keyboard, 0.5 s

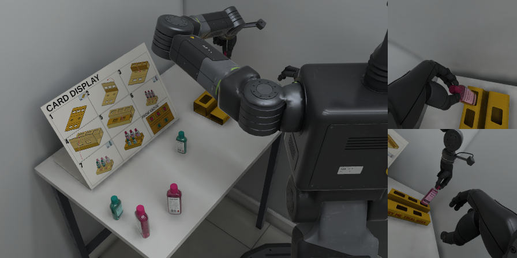R 313 902 1078, -38 75 54, -43 -66 62, 60, tips 15 9 124, 24 84 125, 6 84 125, -9 40 66, -21 39 59. L 124 896 1264, 0 100 0, 8 0 -100, 14, tips 16 -31 124, 24 -60 125, 7 -61 125, -10 -43 56, -22 -42 51. Base. Camera 1074, 0 71 70, 100 0 0

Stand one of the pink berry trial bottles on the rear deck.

R> x1 L> a1 f11 s1 x14
